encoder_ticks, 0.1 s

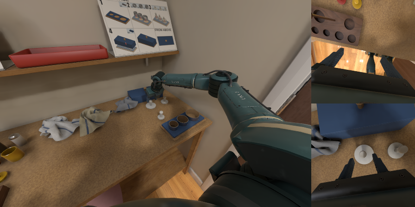R joints 91 47 -102 69 -95 56 -154, 647 -348 111, 43 1 -90, -1 -100 -1, 54. L joints 124 69 -108 113 107 -98 44, 388 319 258, 0 0 -100, 0 -100 0, 110. Torso joints 335. Base. Head -32 36. Camera 104 -46 519, 69 -43 -58, -52 -85 0
3088,2579,883,2833,963,2691,299,54,3461,2829,818,3337,3261,933,2548,110,335,0,0,2048,1689,2452

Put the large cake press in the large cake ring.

3071,2558,886,2794,969,2677,281,54,3461,2829,818,3337,3261,932,2548,110,335,0,0,2048,1690,2453
